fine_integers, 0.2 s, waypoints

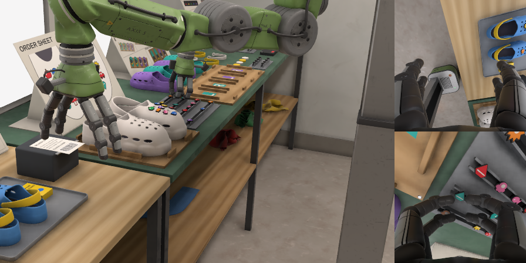R 568 -361 11, 11 9 -99, -59 81 0, 16, tips 18 -16 130, 18 16 131, -18 16 131, -18 -16 130. L 414 593 227, 0 0 -100, 97 -26 0, 126, tips 18 74 147, 18 -74 147, -18 -74 147, -18 74 147. Base. Camera -87 1448 626, 28 -89 -36, -95 -32 4
56847,-36063,1118,-9328,28581,703,1569,1800,-1588,13016,1842,1581,13053,-1842,1603,13074,-1842,-1617,13038,41440,59306,22738,24929,19067,-51,12610,1842,7400,14657,1842,-7408,14654,-1842,-7408,14654,-1842,7408,14653,0,0,0

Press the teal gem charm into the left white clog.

56877,-36093,955,-9327,28564,588,0,1800,-1159,13018,1842,1124,13048,-1842,1148,13069,-1842,-1143,13036,41386,59345,22738,24925,19067,-50,12610,1842,7401,14657,1842,-7408,14653,-1842,-7408,14653,-1842,7409,14653,-8,-7,-1
